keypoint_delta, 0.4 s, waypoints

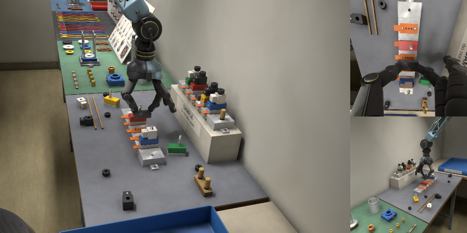R -63 555 1090, 0 100 1, 95 0 32, 34, tips 0 -28 176, 30 95 176, 0 29 179, -30 101 174. Camera 681, 4 47 88, 100 -9 0

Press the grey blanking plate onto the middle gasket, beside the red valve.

R499536500515499503487499494t500530487i500500500m500456479r500500500
